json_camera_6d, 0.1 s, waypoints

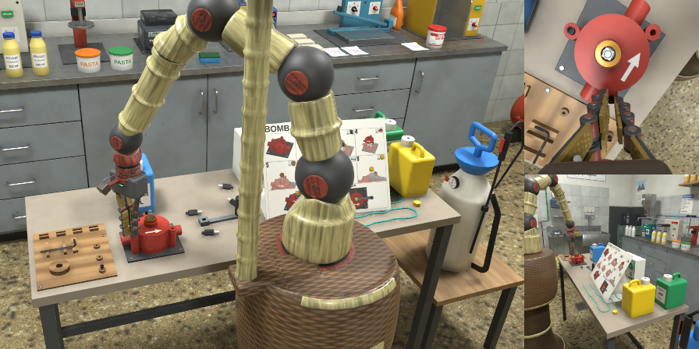R -353 148 1567, -6 87 49, 81 32 -48, 7. Base. Camera 1012, 6 -87 -50
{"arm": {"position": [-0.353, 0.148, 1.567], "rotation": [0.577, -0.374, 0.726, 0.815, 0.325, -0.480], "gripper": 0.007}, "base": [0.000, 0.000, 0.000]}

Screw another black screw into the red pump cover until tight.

{"arm": {"position": [-0.354, 0.147, 1.570], "rotation": [0.977, -0.051, 0.205, 0.203, 0.493, -0.846], "gripper": 0.000}, "base": [0.000, 0.000, 0.000]}
